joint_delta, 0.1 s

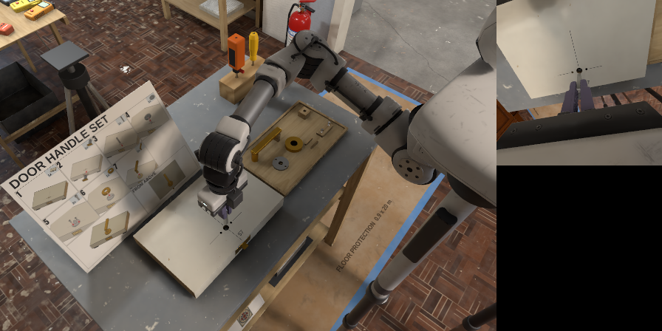R joints -5 109 -84 107 -71 89 104, 464 411 143, 0 1 -100, 16 -99 -1, 7. Torso joints 608. Base. Camera 92 652 926, 45 -38 -81, -64 -77 0

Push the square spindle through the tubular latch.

R501498498503498497501493 B500500500
